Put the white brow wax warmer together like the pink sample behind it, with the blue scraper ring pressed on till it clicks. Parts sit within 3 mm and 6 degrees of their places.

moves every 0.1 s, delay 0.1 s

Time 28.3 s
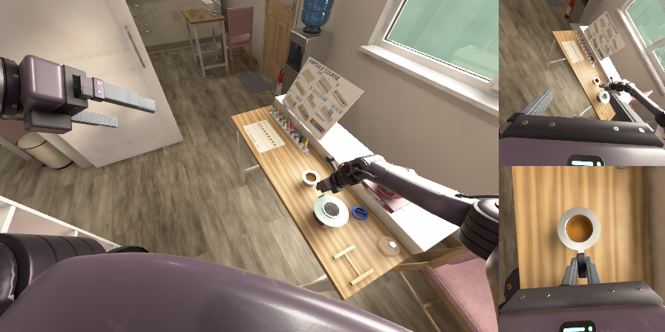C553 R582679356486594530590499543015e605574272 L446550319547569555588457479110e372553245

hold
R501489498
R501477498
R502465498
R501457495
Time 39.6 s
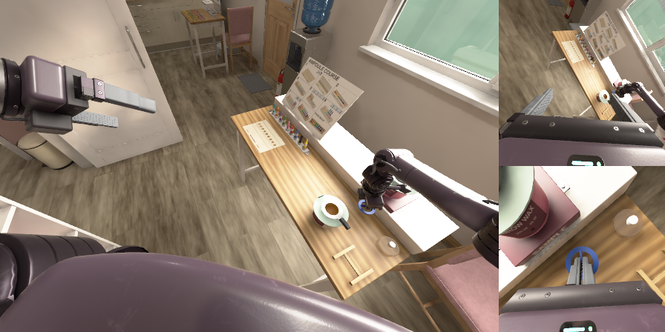C552 R623671329535594495484501401003e610574267 L446550319547569555588457479110e372553245

R497486499500482500500
R496486499500482501500
R496487499500482501500
R495487499500482500500
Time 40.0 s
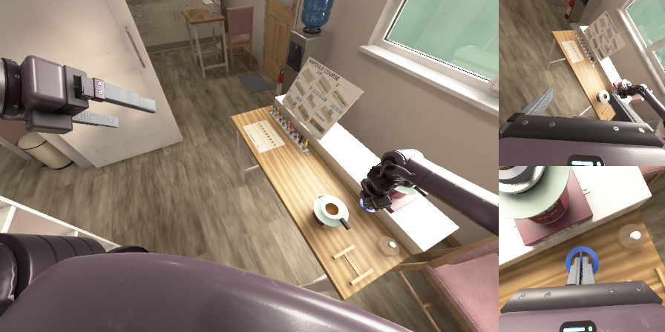C553 R622665329534594505512501401003e616570261 L447550319547569555588457479110e372553245

R494487499500481500500
R493488499500481500500
R493488499500482500500
R492489499500482500500
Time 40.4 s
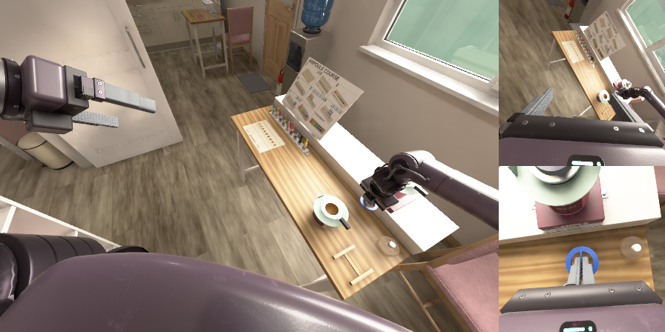C552 R619660329532594514540501408003e620566255 L447550319547569555588457479110e372553245

R490491499500482501500
R489491498500482500500
R488492498500482500500
R487494498500482500500
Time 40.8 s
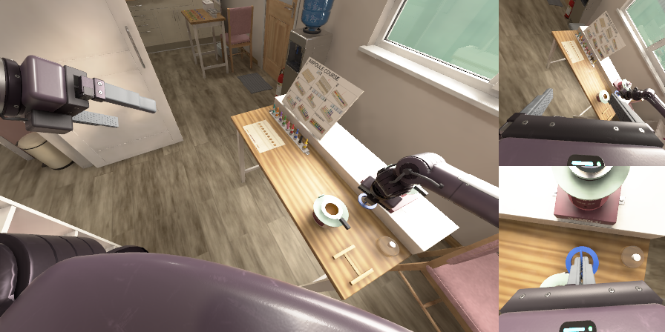C552 R615656329527594522564500423003e623563250 L447550319547569555588457479110e372553245

R487496498500482501500
R487497498500481501500e503493494
R486498498500481500500e503493495
R486498498501482500500e502498494
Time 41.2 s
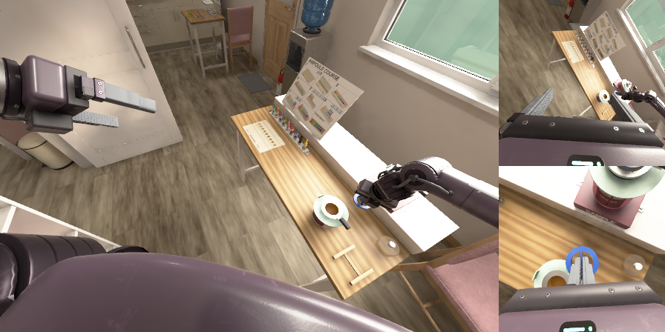C552 R609655328519594529583501444003e625561246 L447550319547569555588457479110e372553245

R486499498500482500500
R486500498500482500500
R486500498500482500500
R486501498500482501500
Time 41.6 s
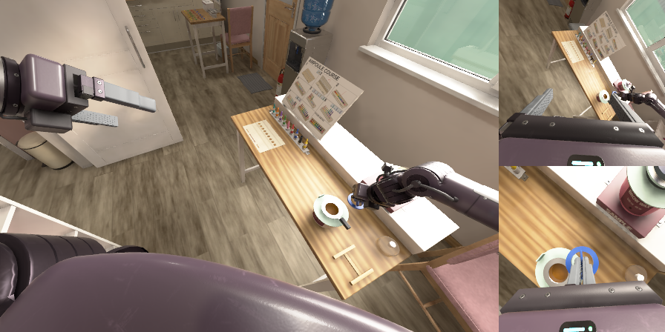C552 R603654328510594533595500469003e626560244 L447550319547569555588457479110e372553245

R486501498500482501500
R486502498500481500500
R486502498500481500500
R486502498500482501500
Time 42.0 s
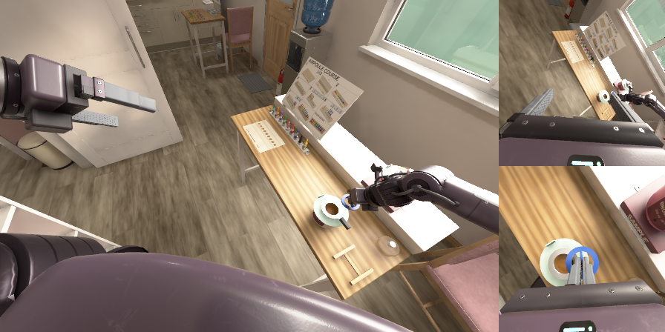C552 R596655327500594534600501497003e626560242 L447550319547569555588457479110e372553246

R486503497500482500500
R486504497501482500500
R485506497501482500500
R484509497500482500500
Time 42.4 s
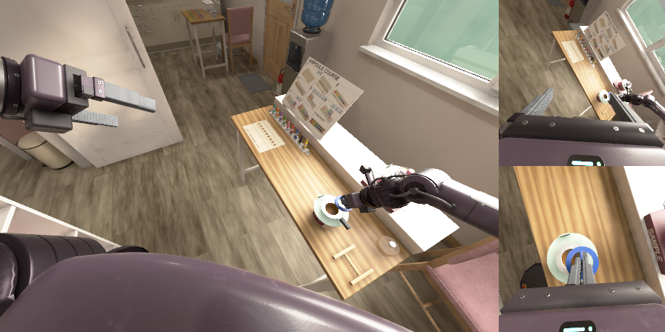C552 R590657327491594533597501525003e626560242 L447550319547569555588457479110e372553245

R484513498500487500500
R486516497500492500500
R491511498
hold
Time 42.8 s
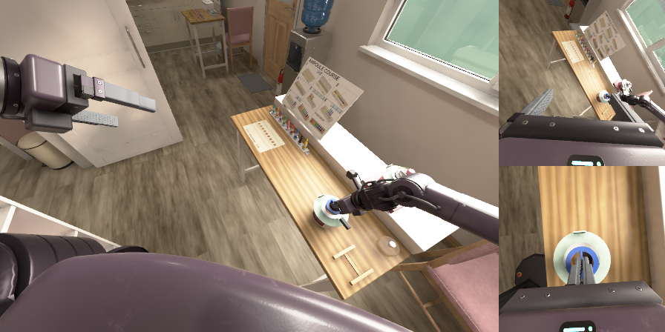C552 R584663326485594531591501542003e625562246 L447550319547569555588457479110e372553245

hold
hold
R500504499e499498504
R500509499501500500500
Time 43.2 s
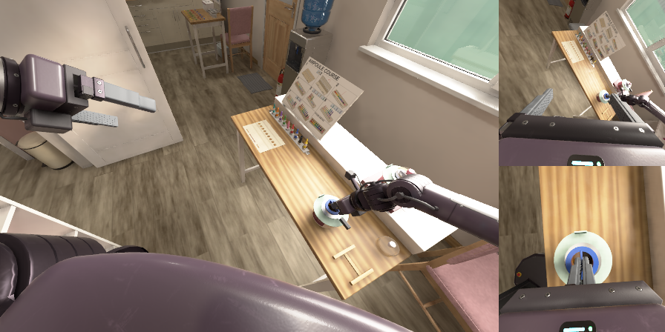C552 R583664326485594531591500541003e625563246 L447550319547569555588457479110e372553246

R500511499
R501510499
R501513498
R500516498
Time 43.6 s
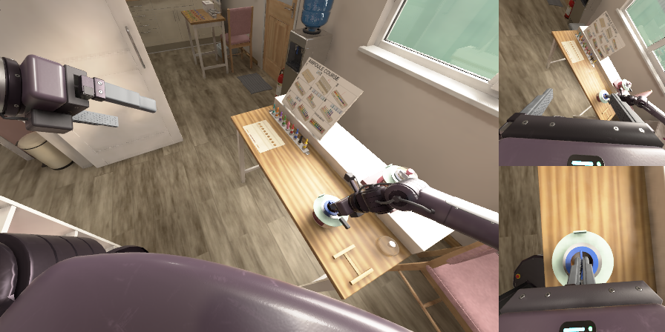C552 R584667327484593533591501541003e625563247 L447550320547569555588457479110e372553246

R499515498
R500514498
R500510498
R500506498
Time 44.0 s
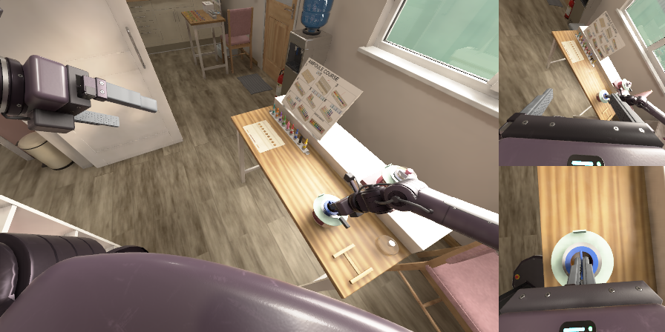C552 R584667328485593533591500542003e625564249 L447550320547569555588457479110e372553247

R499504498
R499502498
hold
hold
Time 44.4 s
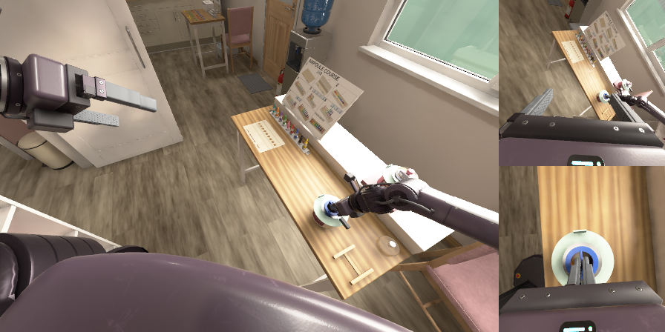C552 R584667326485593532591501541003e625563247 L447550320547569555588457479110e372552246

hold
hold
R500503499499500499500
R500505499498500498500
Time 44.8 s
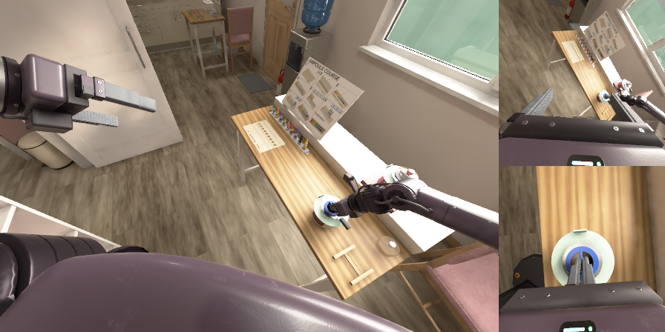C552 R584667326486594531591500541003e624563247 L447550320547569555588457479110e372553246

R500508499498500498500
R500511499
R500514499
R500517498
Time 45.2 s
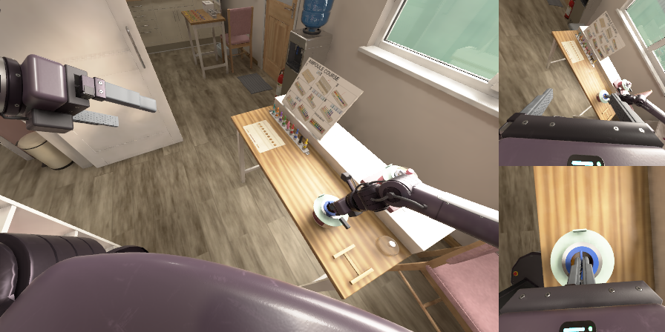C552 R584668327488595529591499541003e624564251 L447550320547569555588457479110e372553247

hold
R500516498
R500511498
R500506498
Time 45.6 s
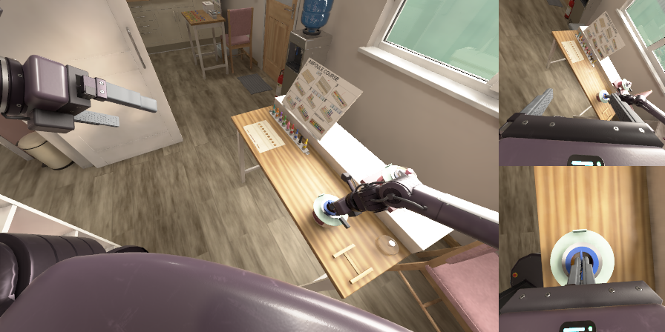C552 R584668328488594531591498541003e624564251 L447550320547569555588457479110e372553247

R500502498
R500500498
hold
hold
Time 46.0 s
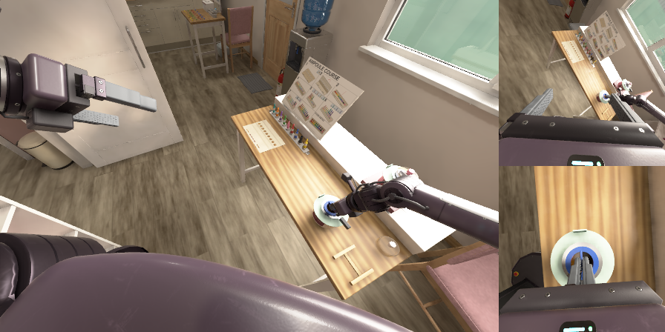C552 R584668326488595530591499541003e624564249 L447550320547569555588457479110e372552246

R500500498500500500517
hold
hold
hold
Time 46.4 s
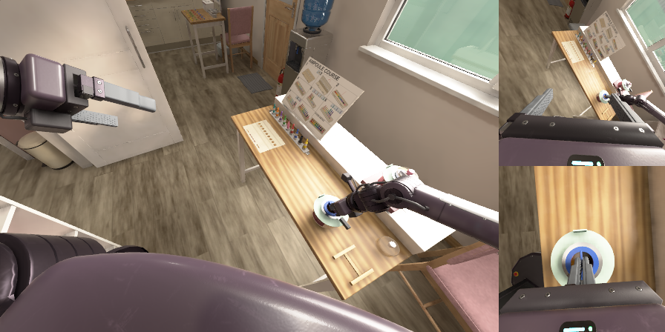C552 R584668326488595530591499541010e624564249 L447550319547569555588457479110e372553246

hold
hold
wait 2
R501488496
R504478491500501500500
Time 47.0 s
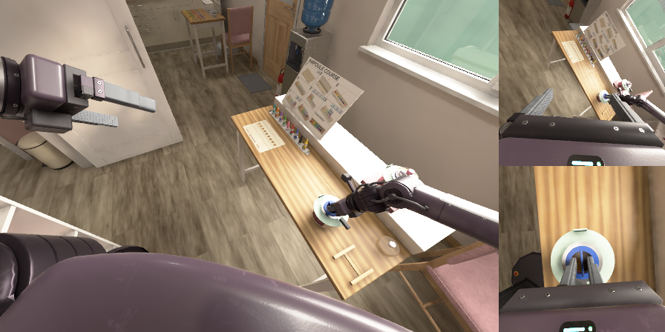C552 R584668326488595529591499541020e624564249 L447550319547569555588457479110e372553245

R513479483501506500500
R522486477502512501500
R522493478503516501500
R518497482503518501500
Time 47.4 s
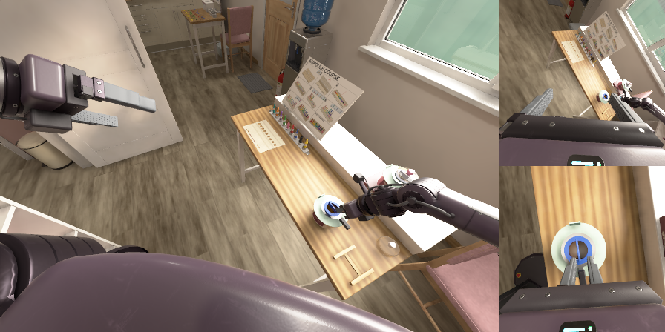C553 R589660320490594532595499533020e628560238 L447550319547569555588456479110e372553245

R516499484503519501500
R516499486503519501500
R516500485503518500500
R516499485503518500500
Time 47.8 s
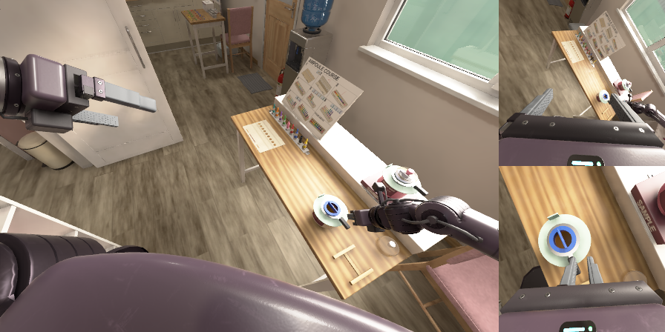C552 R597659313499593538600499505020e629559228 L447550320547569555588457479110e371553246

R516500484503518500500
R516500484503518499500
R517501484503518499500
R516501485503518499500
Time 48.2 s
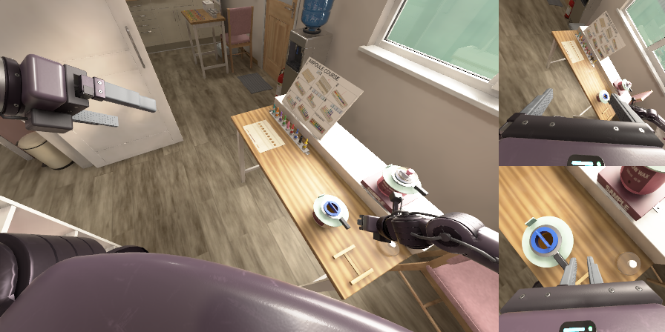C552 R604659306510591541597499477020e629558220 L447550320547569555588457479110e372553246

R516501486503518499500
R517502486503518499500
R517502486502518498500
R517503486502519498500
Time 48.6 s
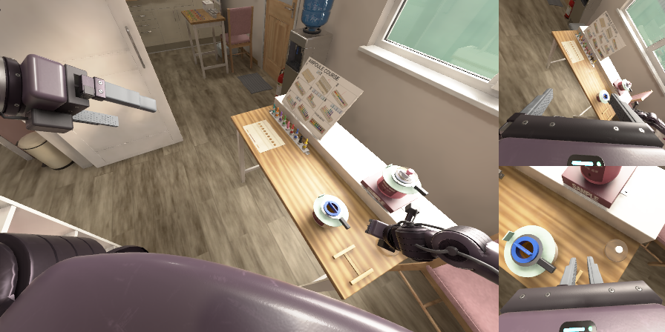C552 R611660300523589540587500451020e629557215 L447550320547569555588457479110e372553246

R517504487503519498500
R518506488502518498532
R518507489502518498500
R517508490502518497500e502503511
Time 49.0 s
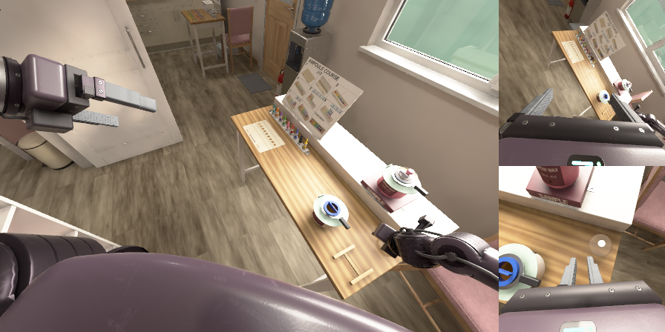C552 R619662295536587535570500428020e629558215 L447550320547569555588457479110e372553246

R518511492502518497500e500505517
R519514494502517497500
R519518496501513498500
R517519499500508499500
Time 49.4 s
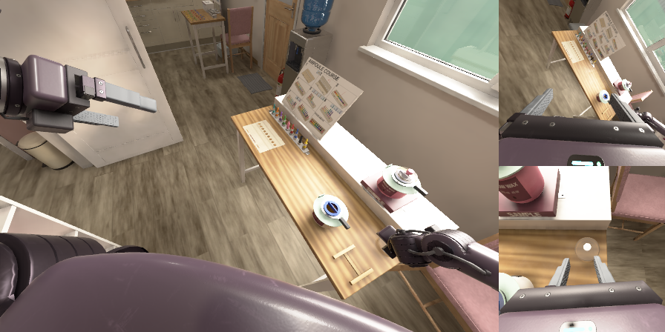C552 R627667292548584526548500412052e629561221 L447550320547569555588457479110e372553246

R510512500
hold
hold
hold
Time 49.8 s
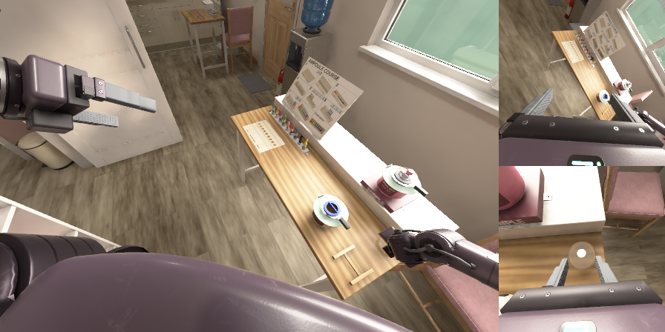C552 R632673291550584522541500409052e629563224 L447550319547569555588457479110e371553245

R504507502
R509516504
R511519504
R510517504
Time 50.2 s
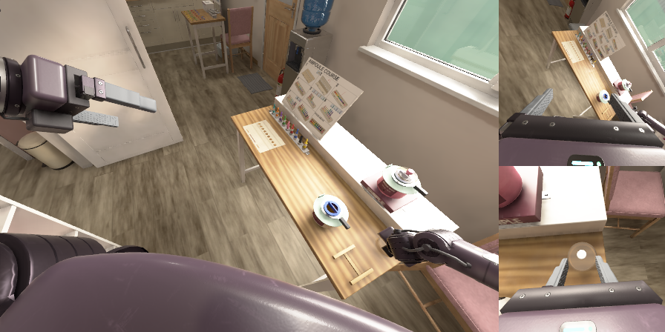C552 R634676293550584522542500409052e629564226 L447550320547569555588457479110e372553246

R508513502
R505509501500500500460
R503505500500500500460
R502503500500500500460
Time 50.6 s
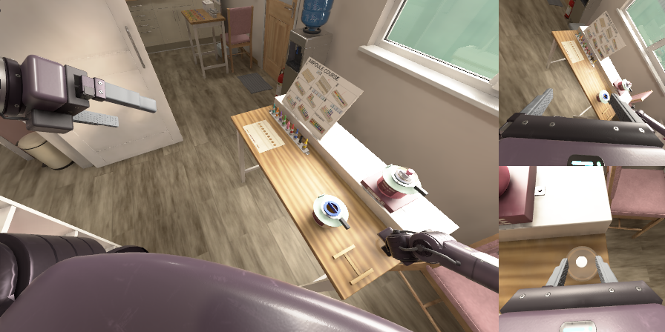C552 R638683294550584522541499409052e627567229 L447550319547569555588457479110e371553245

hold
hold
R499499499501500500460
hold
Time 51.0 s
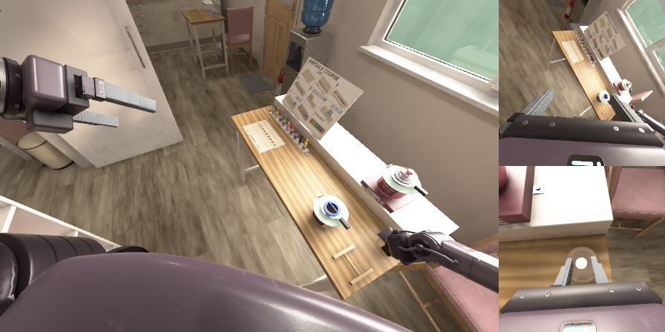C552 R638684294550584522541499409026e627568230 L447550320547569555588457479110e371553246

R500499499500500500500
hold
hold
hold
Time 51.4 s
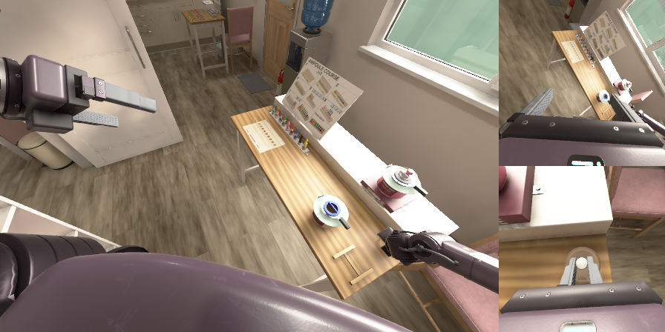C552 R638683294550584522541500409020e627568230 L447550320547569555588457479110e371553246

R499487499
R499473499
R498460500500498500500
R494451503500496500500
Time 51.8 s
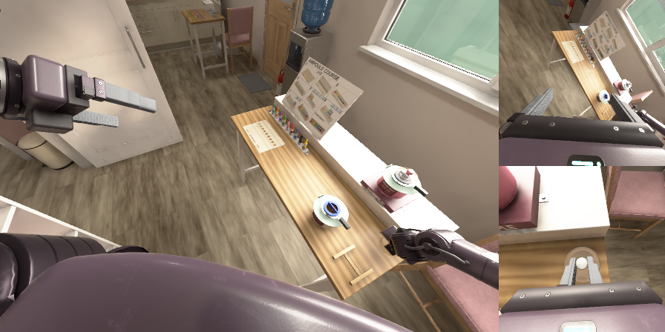C552 R638676294550584523542500409020e628565227 L447550319547569555588457479110e371553245

R485450508500493500500
R476454513500491500500
R467464520499490500500
R459475525499490500500e501500525
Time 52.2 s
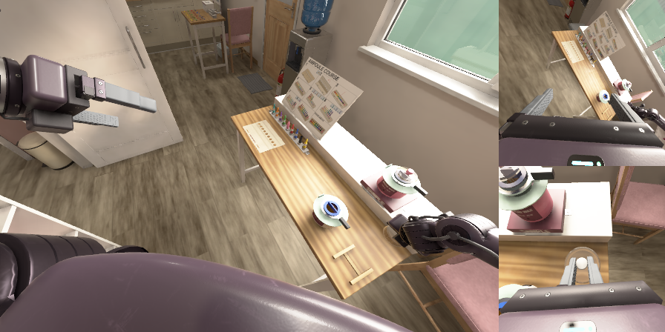C552 R630655299547584529552500415020e629558219 L447550320547569555588457479110e371553246

R454487528500490500500e498503536
R452494528500489500500
R451499528500489500500
R451501528500490500500
